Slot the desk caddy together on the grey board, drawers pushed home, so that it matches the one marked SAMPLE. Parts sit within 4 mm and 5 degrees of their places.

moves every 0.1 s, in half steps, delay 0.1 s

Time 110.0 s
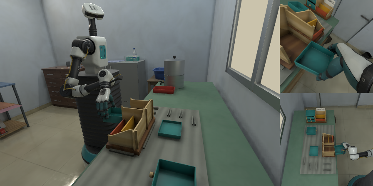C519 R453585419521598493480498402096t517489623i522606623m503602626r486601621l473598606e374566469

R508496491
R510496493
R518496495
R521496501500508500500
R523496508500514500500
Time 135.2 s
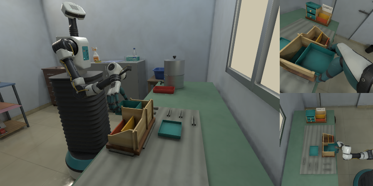C519 R472573415535593488468500405096t516485622i521608623m504606625r487606621l472601604e396567468

Rt499496497i500504497l500509495
Rt501499499i500502498l500505497
Rt500502500i500502498l500503498
Rt500501500i500502498
Ri500504497
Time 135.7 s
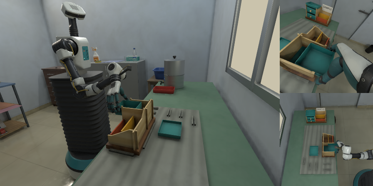C519 R472573415535593488468500405096t516480619i521610622m504614621r487614618l472610598e396567468

Rt499500500i500505496
R493498504i500506495
R483500509499500499500i500502497
R468504514498502496500i500499500
R452510518497502494500i500498502
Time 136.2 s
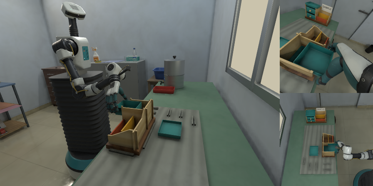C519 R470574415536593488468500405096t515481619i521614619m504614621r487614618l472611598e394567469

R453512532497502494500
R467510552497500494500
R490504562
R506500558500500497500
R519498538
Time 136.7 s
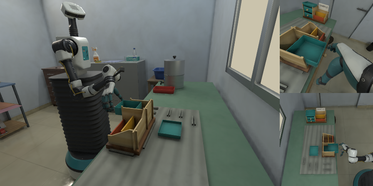C519 R463576427540591486467499405096t515481619i521613620m504614621r487614617l472611598e386573480

R530498512
R538498495
R541496486
R539496488
R536496488
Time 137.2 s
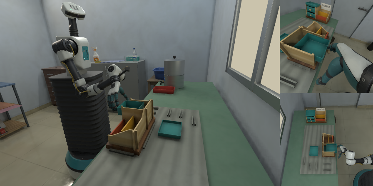C519 R471577427540591486467500405096t515481619i521613620m504614621r487614617l472611598e392571482

R530496492
R522496494
R514496497
R508496500
R504496501
